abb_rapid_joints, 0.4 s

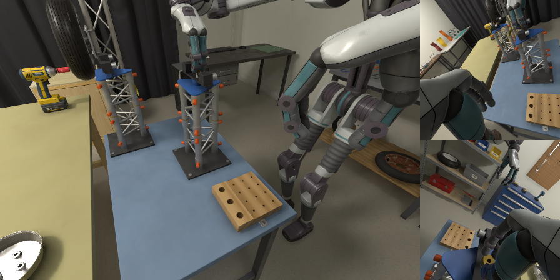R joints 81 50 -67 109 101 -66 -35, 604 -95 1104, 1 6 -100, 5 100 6, 17, tips 21 34 154, 34 69 155, 9 74 155. L joints 40 77 -20 117 92 -66 -15, 562 380 1134, 0 0 -100, -70 71 0, 48, tips 21 -24 153, 34 -92 155, 10 -93 155. Torso joints 545. Base. Camera 797 528 1283, -29 -75 -60, -93 36 -1
T_ROB_R: MoveAbsJ [80.7,50.5,-67.1,108.8,100.9,-65.8,-35.2], vmax, fine, tool0;
T_ROB_R: g_MoveTo 17.1;
T_ROB_R: Set_thumb [21.1,33.8,154.0];
T_ROB_R: Set_index [34.4,69.2,155.0];
T_ROB_R: Set_middle [9.1,73.6,154.6];
T_ROB_L: MoveAbsJ [39.5,76.8,-20.1,117.0,92.3,-66.3,-14.8], vmax, fine, tool0;
T_ROB_L: g_MoveTo 48.3;
T_ROB_L: Set_thumb [21.1,-23.7,153.5];
T_ROB_L: Set_index [34.1,-91.9,154.7];
T_ROB_L: Set_middle [9.6,-92.8,154.6];
Set_torso [545.5];
Set_base [0.0,0.0,0.0];

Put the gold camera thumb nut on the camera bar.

T_ROB_R: MoveAbsJ [80.3,50.8,-67.0,109.3,100.8,-65.6,-35.1], vmax, fine, tool0;
T_ROB_R: g_MoveTo 2.1;
T_ROB_R: Set_thumb [23.1,46.1,151.8];
T_ROB_R: Set_index [32.2,62.6,153.0];
T_ROB_R: Set_middle [9.1,68.6,152.6];
T_ROB_L: g_MoveTo 48.8;
T_ROB_L: Set_thumb [21.0,-23.8,153.5];
